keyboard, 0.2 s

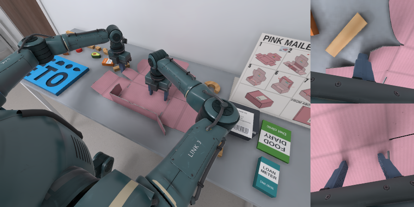R 8 528 452, 1 100 1, 88 0 -48, 69. L -188 518 628, 0 100 0, 88 0 -47, 0. Base. Camera 1303, -1 80 61, 100 1 0

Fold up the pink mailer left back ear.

L> d9 r14 s5
